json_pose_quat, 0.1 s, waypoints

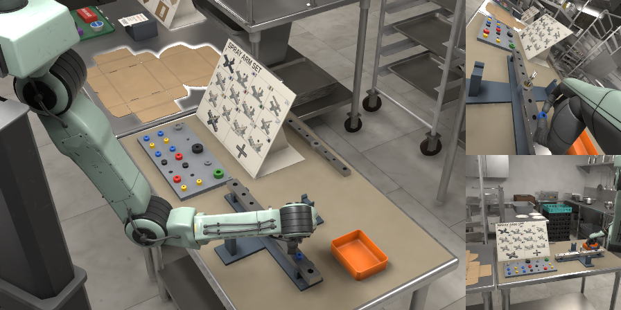R 393 -395 71, 7 2 -100, 95 30 7, 5, tips 23 39 129, 25 72 131, 8 54 76, -13 51 68. Base. Camera -636 -864 1265, 66 42 -62, 50 -86 -4
{"arm": {"position": [0.393, -0.395, 0.071], "rotation": [0.021, 0.590, 0.807, 0.029], "gripper": 0.005, "thumb": [0.023, 0.039, 0.129], "index": [0.025, 0.072, 0.131], "middle": [0.008, 0.054, 0.076], "ring": [-0.013, 0.051, 0.068]}, "base": [0.000, 0.000, 0.000]}

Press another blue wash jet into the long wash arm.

{"arm": {"position": [0.393, -0.395, 0.072], "gripper": 0.000, "thumb": [0.026, 0.054, 0.121], "index": [0.027, 0.058, 0.123], "ring": [-0.013, 0.050, 0.069]}}
